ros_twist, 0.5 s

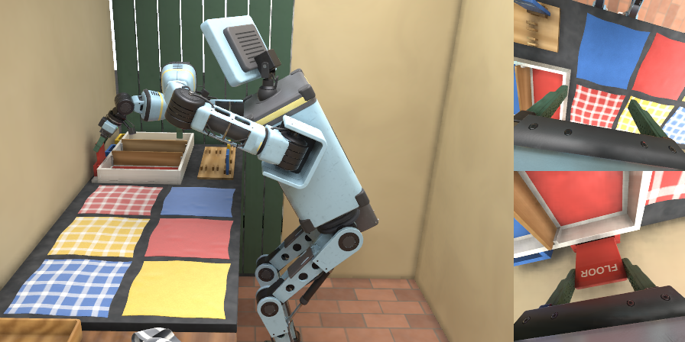R 797 -245 930, 53 -1 -85, 0 100 -1, 79. L 431 -30 1066, 0 0 -100, 0 100 0, 110. Base. Camera 201 1653 1569, -2 -93 -36, -100 1 3

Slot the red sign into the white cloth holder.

right_twist: {linear: {x: 0.000, y: 0.001, z: -0.017}, angular: {x: 0.00, y: 0.00, z: 0.00}}
right_gripper: {position: 0.069}
left_twist: {linear: {x: 0.000, y: 0.000, z: 0.000}, angular: {x: 0.00, y: 0.00, z: 0.00}}
left_gripper: {position: 0.110}
cmd_vel: {linear: {x: 0.000, y: 0.000}, angular: {z: 0.000}}
